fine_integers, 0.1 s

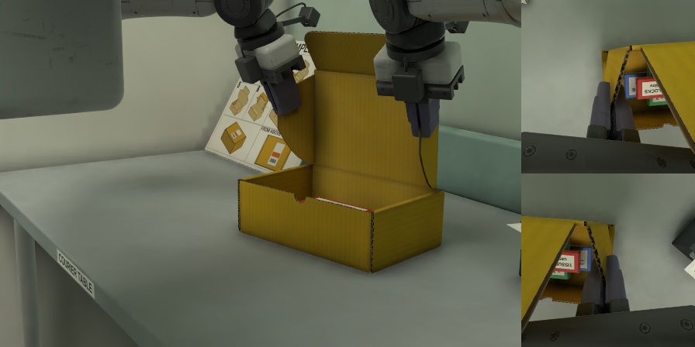R 582 35 181, 38 15 -91, 40 -92 1, 2. L 540 276 181, 41 -2 -91, -7 -100 -1, 2. Base. Camera -137 -636 336, 55 80 -23, 82 -57 0
58205,3505,18069,-29369,-6201,-6280,211,53993,27555,18136,30629,-1081,6608,211,0,0,0

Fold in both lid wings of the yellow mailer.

57441,4145,17739,-29720,-3835,-7223,6,53455,26597,17709,30751,1348,7447,31,-17,-7,3
